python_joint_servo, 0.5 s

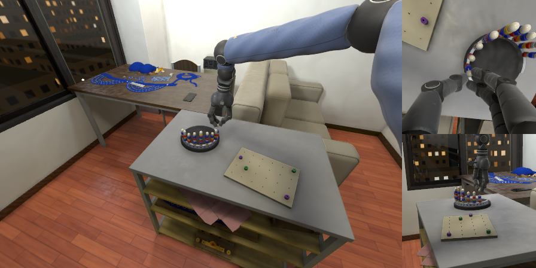R joints 113 14 -121 79 -65 29 72, 891 -18 124, -2 7 -100, 10 99 7, 0, tips 0 -12 177, 15 14 179, -15 5 176. Torso joints 555. Base. Camera 143 5 624, 78 7 -62, 9 -100 0
arm.servo_j([1.970, 0.237, -2.119, 1.384, -1.138, 0.504, 1.257])
arm.gripper.move(0.000)
arm.move_thumb(0.000, -0.012, 0.177)
arm.move_index(0.015, 0.014, 0.179)
arm.move_middle(-0.015, 0.005, 0.176)
torso.move(0.555)
base.move(0.000, 0.000, 0.000)

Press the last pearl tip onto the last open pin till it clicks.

arm.servo_j([1.951, 0.241, -2.118, 1.391, -1.128, 0.483, 1.262])
arm.move_thumb(0.000, -0.006, 0.174)
arm.move_index(0.015, 0.004, 0.175)
